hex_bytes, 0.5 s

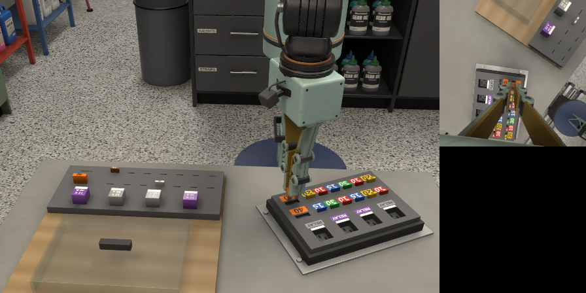R 143 570 744, 0 100 0, -36 0 93, 7. Base. Camera 659, 0 55 84, 100 0 0

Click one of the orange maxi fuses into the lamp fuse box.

7FE803904800800800FFF800800800
